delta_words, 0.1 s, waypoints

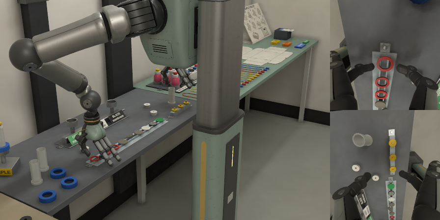R 38 664 1980, 0 100 0, 84 0 -54, 64, tips 0 -42 142, 23 99 133, 0 40 142, -23 99 133. L -278 786 1461, 0 100 -1, -84 0 54, 47, tips 0 34 133, 23 -101 131, 0 -30 131, -23 -101 131. Base. Camera 806, 0 38 93, 100 1 0

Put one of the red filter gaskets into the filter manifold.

R right 0 open 2t500499500i500504497m500501500r500504497 L right 0 ccw 1 open 3t500500498i500498498m500497501r500498498 B499500500
